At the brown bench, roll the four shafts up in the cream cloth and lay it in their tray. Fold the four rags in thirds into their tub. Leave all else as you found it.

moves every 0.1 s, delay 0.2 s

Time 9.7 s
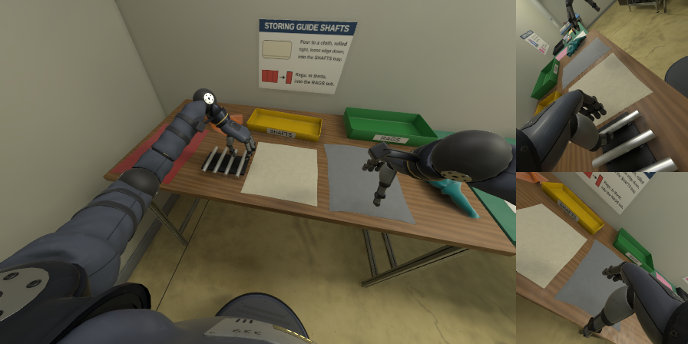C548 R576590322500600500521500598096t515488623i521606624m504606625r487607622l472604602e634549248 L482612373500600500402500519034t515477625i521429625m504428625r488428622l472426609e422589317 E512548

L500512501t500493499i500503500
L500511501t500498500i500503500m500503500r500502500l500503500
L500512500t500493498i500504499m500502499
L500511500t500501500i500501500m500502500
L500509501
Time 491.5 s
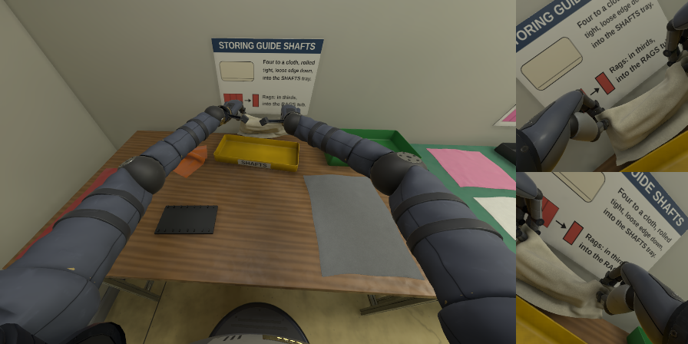C546 R528601425502583555506445583000t516547621i521561626m504561625r487555622l472557609e571566312 L480600435520582553477557421000t517454622i521440627m504447624r488450622l473448609e434573317 E503546

R500504499501500500500 L499504500501500500500
L499503498
hold
L500499499
hold
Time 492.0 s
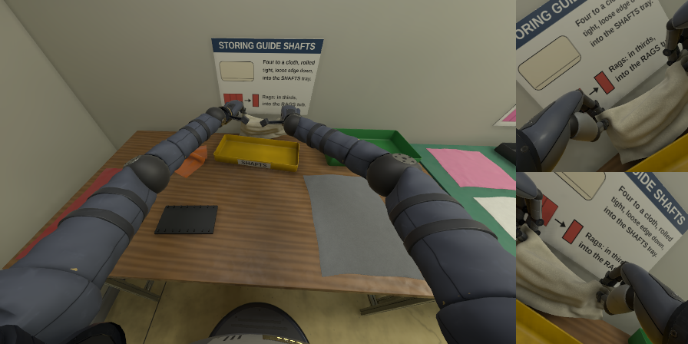C546 R528602426502583556506444583000t516547621i521561626m504561625r487555622l472557609e571567312 L481601436520582554476557422000t517454622i521440627m504447624r488450622l473448609e435573317 E503546

R500499499
hold
hold
hold
hold
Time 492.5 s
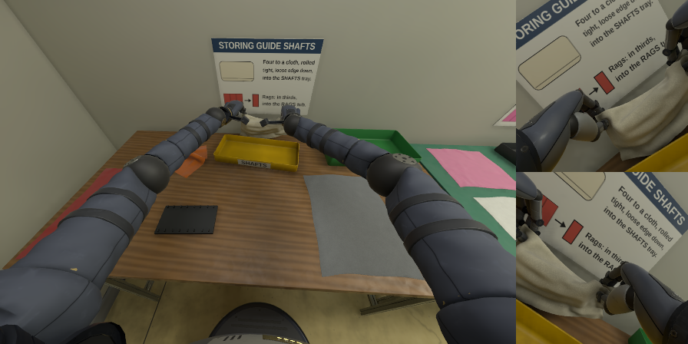C546 R528602426502583556506444583000t516547621i521561626m504561625r487555622l472557609e571567312 L481601436520582554477557422000t517454622i521440627m504447624r488450622l473448609e435573317 E503546

hold
R499500495 L499499495e492499500
R499500491499500500500 L498500491499500500500e486502498
R498500489 L497501489
R498500489499500500500 L498501489499500500500
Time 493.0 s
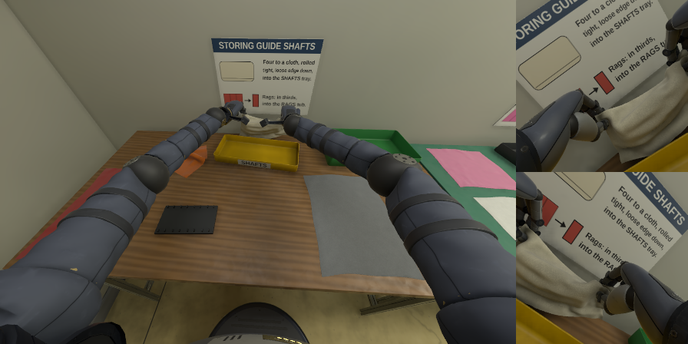C546 R528603425502583556506444583000t516547621i521561626m504561625r487555622l472557609e572568311 L480602435520582554477557421000t517454622i521440627m504447624r488450622l473448609e432574317 E503546

R498501489 L498500490499500500500
R499500489499500500500 L498500489
R498500488e508497499 L498499488499500500500
R497499488499500501500 L497499487
R498500488 L498500487
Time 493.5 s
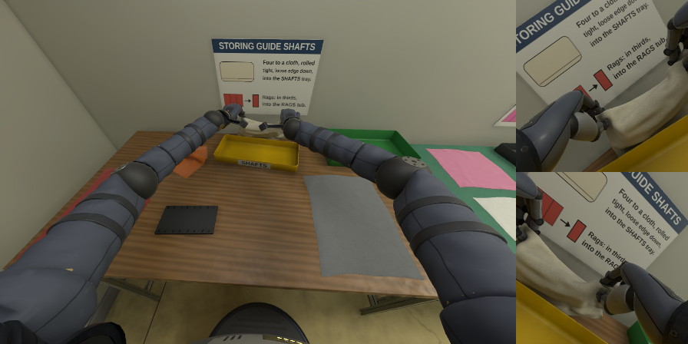C546 R527603420502584554506446584000t516547621i521561626m504561625r487555622l472557609e577568310 L479603429520583552477556420000t517454622i521440627m504447624r488450622l473448609e425578314 E503546

R498500489 L498500489499500500500
R499500493499500500500 L499500493
hold
R500499499
hold
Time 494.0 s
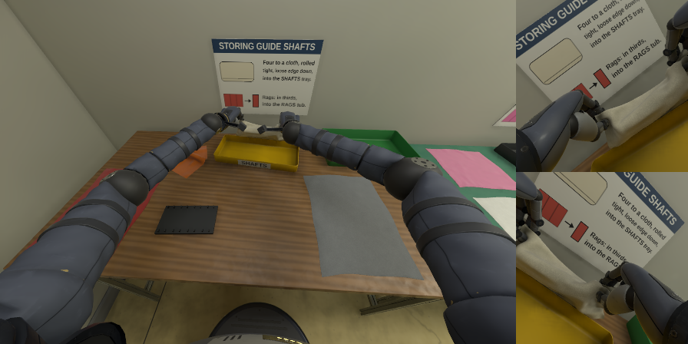C546 R526604415501585553506447584000t516547621i521561626m504561625r487555622l472557609e580568310 L478603425519584551477554419000t517454622i521440627m504447624r488450622l473448609e421580312 E503546

hold
hold
hold
R500503497 L499503497
R499507493 L499506493
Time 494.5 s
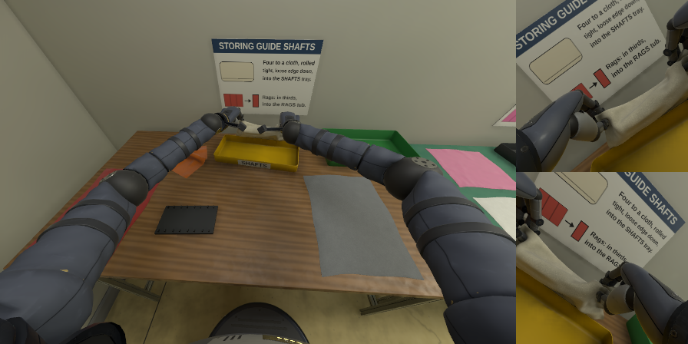C546 R526604415501585553506447585000t516547621i521561626m504561625r487555622l472557609e580568310 L478603425520584551477554419000t517454622i521440627m504447624r488450622l473448609e421580312 E503546

R498508488 L497508488
R496507484 L496508484
R496510479 L495511479
R496514476e510507495 L496514476
R496513477499500500500 L496513477
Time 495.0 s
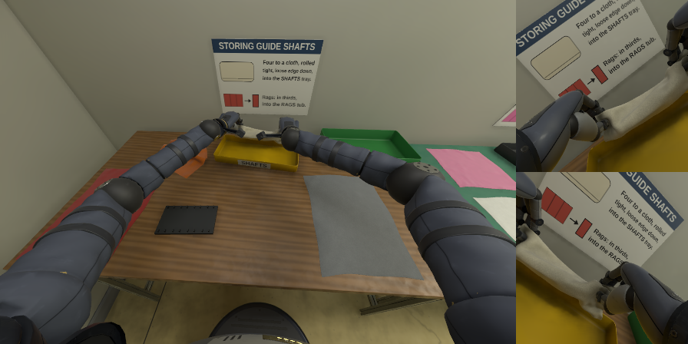C546 R524608408501585553506447585000t516547621i521561626m504561625r487555622l472557609e583571308 L477608418520584551477554419000t517454622i521440627m504447624r488450622l473448609e415586308 E503546

R496511479498500500500 L496511479498500500500
R496508481497500501500 L496508481496500501500
R496505483496500501500 L496505484495500501500e488497496
R498503487494500501500 L498503487495500501500e490493499
R499502491494500501500 L498502491494500501500e494493501
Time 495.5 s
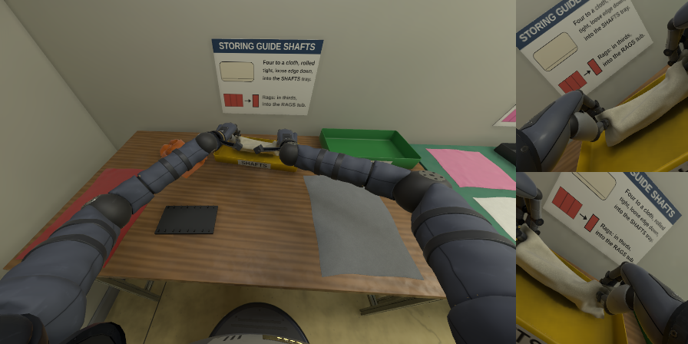C546 R522614397501587550507450587000t516547621i521561626m504561625r487555622l472557609e587574306 L475614407519586547476550417000t517454622i521440627m504447624r488450622l473448609e408590303 E503546

R499500495496500501500 L499502495
hold
L500499499
hold
R500500499
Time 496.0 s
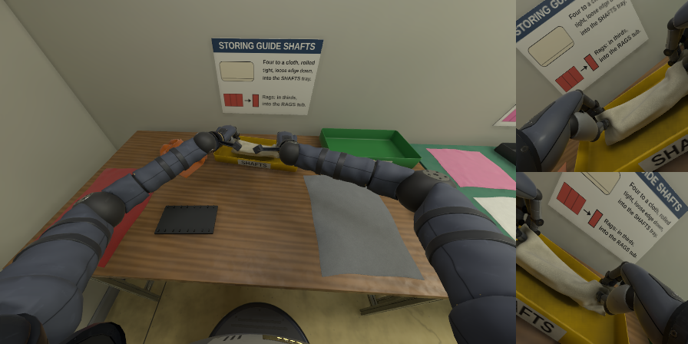C546 R522615395500590544507456589000t516547621i521561626m504561625r487555622l472557609e587573306 L475615405518589542476546414000t517454622i521441627m504447624r488450622l473448609e407589303 E503546

R500501498499500500500 L500501498499500500500
R500503498498500500500 L499503497498500501500
R499503497498500501500 L499503497498500501500
R499504497498500501500 L500503497498500500500
R500504498497500501500 L500504498497500500500
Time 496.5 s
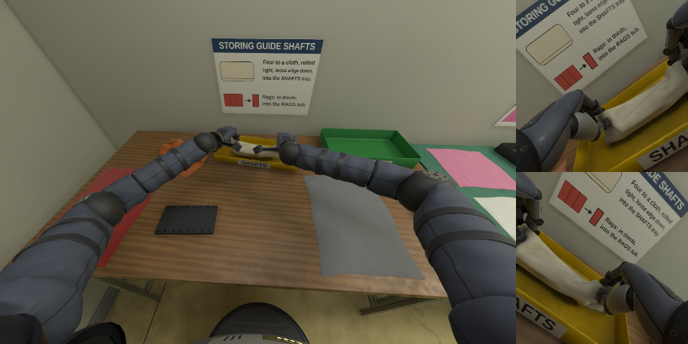C546 R521616394499591542507458590000t516547621i521561626m504561625r487555622l472557609e587573306 L474616404517590540476544413000t517454622i521441627m504447624r488450622l473448609e407588303 E503546

R500504499497500501500 L500505499497500501500
R500505499497500501500 L500504500497500501500
R500505499497500500500 L500505499496500501500
R501505500496500500500 L500505500496500501500
R500505501495500501500 L500505500496500500500
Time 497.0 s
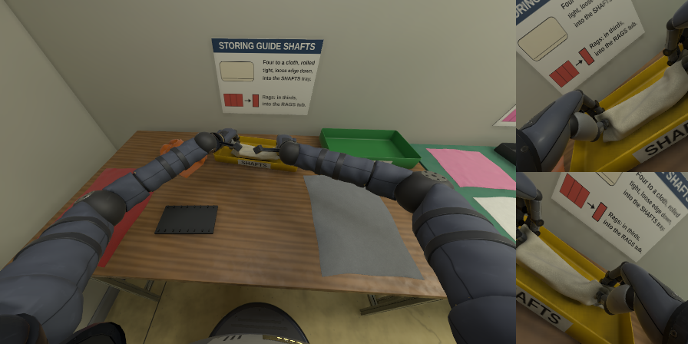C546 R521619393498593538508462592000t516547621i521561626m504561625r487555622l472557609e587574306 L474618403516592536475539411000t517454622i521441627m504447624r488450622l473448609e407588303 E503546

R500505501495500501500e497496502 L500505501495500500500
R500505501496500501500e497497502 L500505501495500501500
Re499498501
hold
L500500500
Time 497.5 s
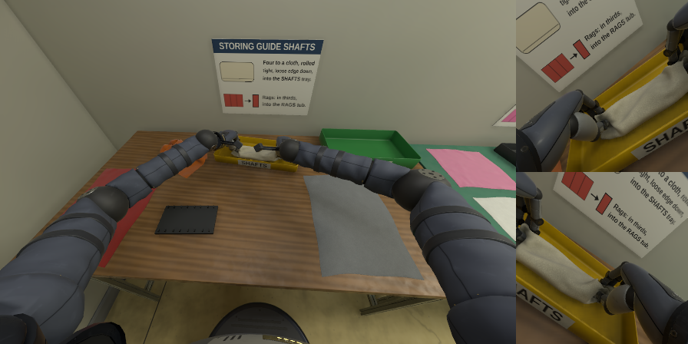C546 R521622394497595530509470595000t516547621i521561626m504561625r487555622l472557609e585573307 L474621403515595528475531408000t517454622i521441627m504447624r488450622l473448609e409586305 E503546

hold
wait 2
R501501500 L500501500
R501502500 L500502500
hold
hold
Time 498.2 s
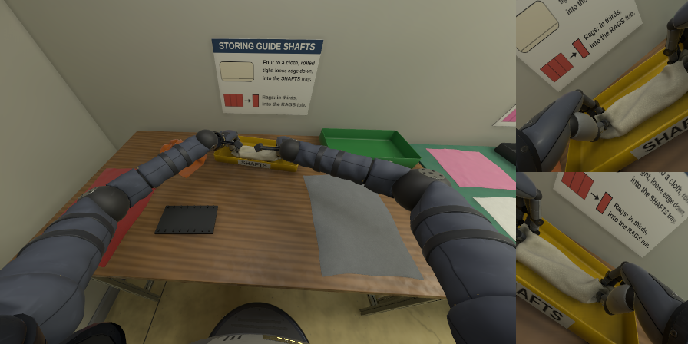C546 R522622394497595530508470595000t516547621i521561626m504561625r487555622l472557609e585573307 L474622404515595528475531408000t517454622i521441627m504447624r488450622l473448609e409586305 E503546

hold
hold
hold
hold
Rt503520490 Lt502477488
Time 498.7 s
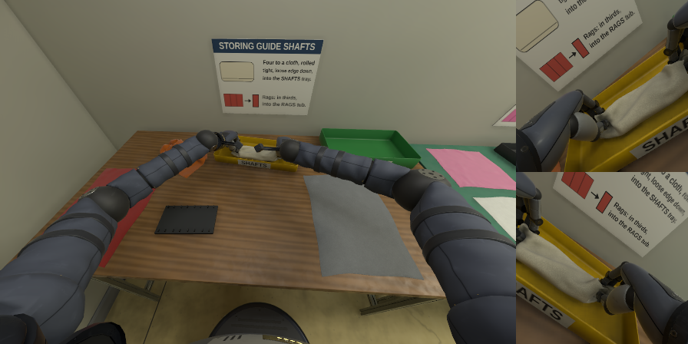C546 R522622394497595530508470595000t516547621i521561626m504561625r487555622l472557609e585573307 L474622403515595528475531408000t517454622i521441627m504447624r488450622l473448609e409586305 E503546

Rt501511495i499486495m501493497r500501500l500501500 Lt500486494i499516494m500503498r500498500l500497500
Rt500497501i500493498m500496499r500503500l500503500 Lt499502500i499507497m500498500r500494500l500495500
Rt499489503i500497500m500497500l500504500 Lt498510502i500502499m500495501r500493500l500493500
Rt499489503 Lt498512502r500493500l500494500
Rt499490503r500501500l500501500 Lt498510502i500500499m501496501r500496500l500496500
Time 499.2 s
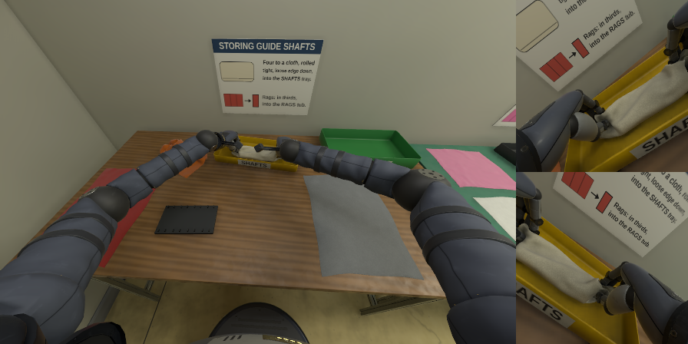C546 R522622394497595530508470595002t515542622i521558625m504559625r487558622l472560609e585573307 L474622403515595528475531408000t516457623i521442626m504444625r488445622l473443609e409586305 E503546

Rt500492501i500504500m500504500r500505500l500504500 Lt499508501i500495499m500495500r500494500l500494500
Rt500496500 Lt500504500i500495500
Lt500502500
hold
R500500500499500500500t500497500i500504500m500504500r500504500l500504500 Lt500503500i500496500m500496500r500496500l500496500
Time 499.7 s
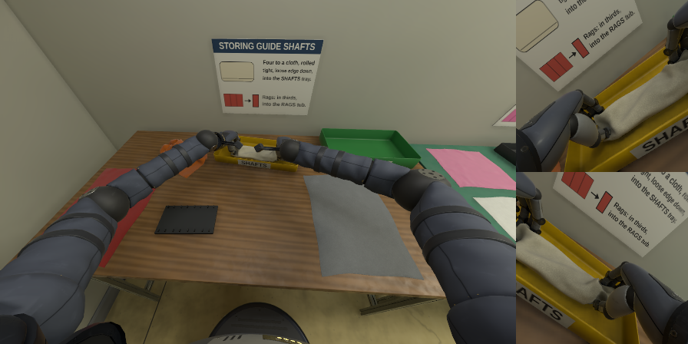C546 R522622394497595530508470595016t515531624i521562626m504562625r487563622l472564609e585573307 L474622403515595528475531408016t515469624i521438625m504438625r488437622l473436609e409586305 E503546

R501499500 L500499501499500500500t500503500m500497500
R502498501498500500500t500495500i500505500m500505500r500505500l500505500 L499498502498500501500t500505500i500495500m500495500r500495500l500495500
R502499501497500501500t500495500i500505500m500505500r500504500l500504500 L499498502497500501500t500505500i500496500m500496500r500496500l500496500
R502498501497500501500t500495500i500505500r500504500l500504500 L499498502497500501500t500505500i500495500m500495500r500495500l500495500
R503495501496500501500t500496500i500504500m500504500r500504500l500504500 L498495502496500501500t500504500
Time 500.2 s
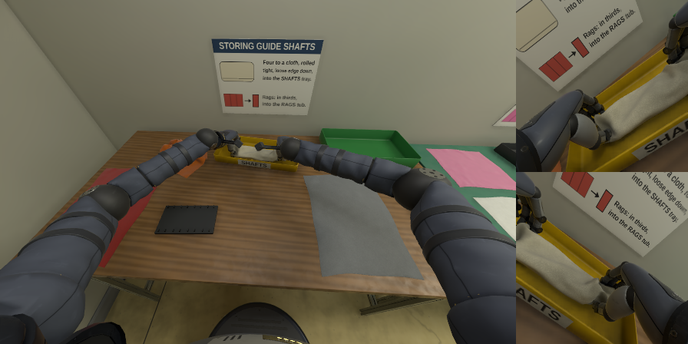C546 R522622394497596528508472596025t515527624i521566625m504567625r487568622l472569609e585573307 L474622404514595526475529408025t515473624i521433625m504433625r488432622l473431609e410586306 E503546

R504492501495500501500t501495500i500504500m500504500r500504500l500505500 L497492502495500501500t500505500i500496500m500496500r500496500l500496500
R504491501494500501500 L497491502494500501500l500497500
R503491501494500501500i500503500m500503500r500503500 L498491501494500501500i500497500m500497500r500497500l500497500
R502489501495500501500 L498490501495500501500
R503488500496500501500t500498500l500501500 L497487501496500501500t501501500
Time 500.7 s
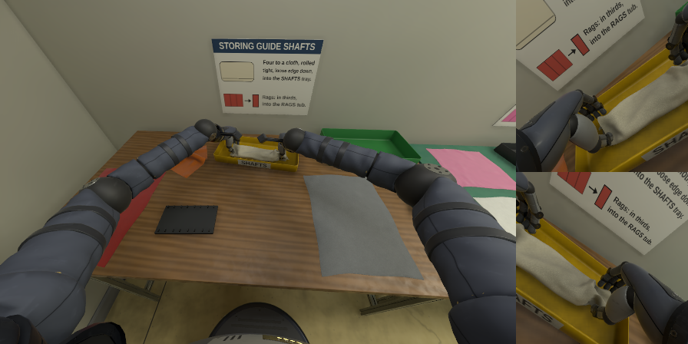C546 R524618394495598519509482598038t515520624i521573626m504573625r487574622l472576609e585569308 L473618405513598517474519405038t514480624i521427625m504427625r488426622l472424609e412581309 E503546

R503487500496500501500t500499500 L497487501496500501500l500499500
R503487500495500501500t500498500i500501500m500501500r500501500l500502500 L498486501495500501500t500502500i500499500m500499500r500499500l500499500
R503487500495500501500 L498487501495500501500l500499500
R503489500496500500500 L498488502496500501500t500501500
R501494500498500500500
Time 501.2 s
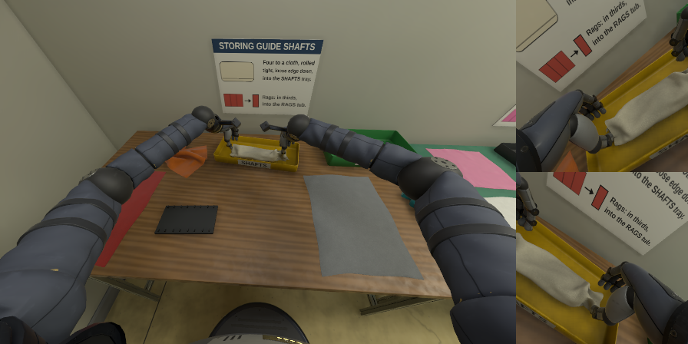C546 R525612394493599510509490599042t515519624i521575626m504575625r487576622l472578609e585565308 L471611405511599508474511404041t515481624i521425625m504425625r488425622l472423609e414576312 E503546

hold
hold
R499488497500498500500t500502500i500499500m500499500r500498500l500498500e504491500 L498488497500498500500t500498500i500501500r500502500l500502500e495492500
R498476494500496500500t500508499i500495499m500498499r500496500l500496500 L495476494500496500500t500492499i500504499m500502499r500504500l500504500e490487499
R496471491501495500500t500503500i500498500m500499500 L492471489500495500500t500497500i500502500m500501500l500503500
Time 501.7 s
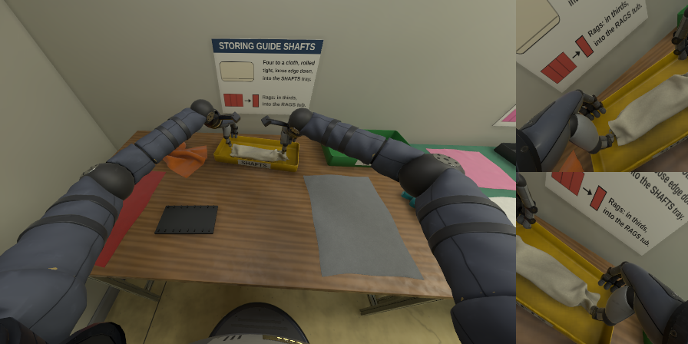C546 R525609393492599508508492599042t515518624i521575626m504575625r487575622l472578609e586563308 L471609405510599506475509404041t515481624i521425625m504425625r488425622l472423609e414573312 E503546

R493475489501495500500t501511498i500494499m500497499l501497500 L491476485499496500500t501489498i499506499m500504499l500502500
R489481486501496501500t500500501i500499500m500498500 L487482479500496500500t500500501i500501501m500502501r500501500
R485487481501497501500t500504500i500497500r500499500 L484487473501496499500t500496500i500502500m500501500r500501500l500502500
R481491477501497500500t500511498i500494499m500497500l500499500 L480492467501496499500t501488497i500506499m500504499r500501500
R479493475501497500500t500501500i500500501m500500501r500498500l500499500 L479494463500496500500t500499500i500501500m500501500r500502500
